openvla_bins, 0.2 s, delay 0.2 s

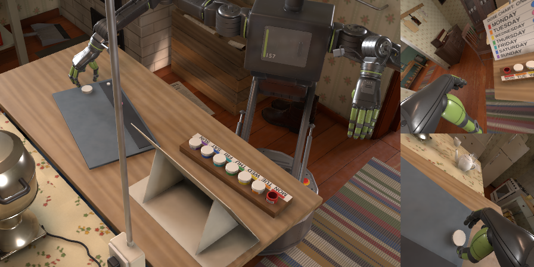R -442 -204 2005, -4 73 68, -89 29 -36, 51, tips 15 13 124, 24 79 126, 6 79 126, -10 40 66, -21 39 60. L 454 -36 1531, -4 74 67, 26 -64 72, 96, tips 15 12 123, 21 -106 124, 4 -106 125, -13 -107 122, -28 -104 102. Base. Camera 1262, 4 -74 -67

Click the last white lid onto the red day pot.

128 135 134 128 128 128 136 128 128 128 128 128 128 128 128 128 128 128 128 128 128 128 128 128 128 128 128 128 255 128 128 128 128 128 128 128 128 128 128 128 128 128 128 128 128 128 128
